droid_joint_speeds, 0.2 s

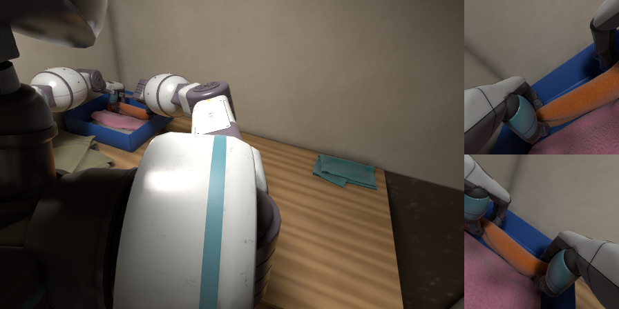R joints 100 0 -107 44 47 -46 80, 1009 115 44, 23 6 -97, 97 -12 22, 16, tips 22 38 153, 29 74 154, 6 74 155. L joints 91 22 -73 29 77 -32 -11, 1078 302 44, 23 3 -97, -95 23 -22, 17, tips 21 -35 154, 29 -73 155, 6 -73 155. Torso joints 518. Base. Camera -145 -205 683, 81 -5 -58, 1 -100 9

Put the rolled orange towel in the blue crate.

[0.00, 0.00, 0.00, -0.02, 0.01, 0.01, -0.02, 1.00, 0.000, 0.000, 0.000, 0.000, 0.000, 0.000, 0.000, 0.000, 0.000, -0.06, -0.01, 0.25, 0.01, -0.21, -0.06, -0.02, 0.98, 0.000, 0.000, 0.000, 0.000, 0.000, 0.000, 0.000, 0.000, 0.000, 0.000, 0.000, 0.000, 0.00]
